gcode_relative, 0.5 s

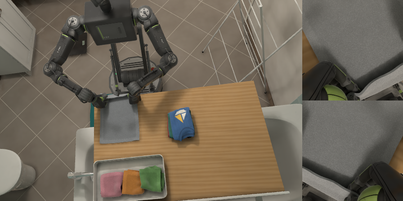R 452 -99 875, -70 23 -68, 70 1 -71, 0, tips 15 39 125, 21 52 126, 3 49 126, -13 47 122, -28 49 109. L 448 59 873, -70 -23 -68, -70 0 72, 0, tips 14 -42 124, 22 -52 126, 2 -50 124, -13 -47 122, -28 -49 110. Base. Camera 1077 297 2248, -38 -7 -92, 8 99 -11

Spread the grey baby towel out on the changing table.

T1 G91 G1 X8.2 Y-0.3 Z0.8
T2 G91 G1 X7.4 Y0.1 Z0.1
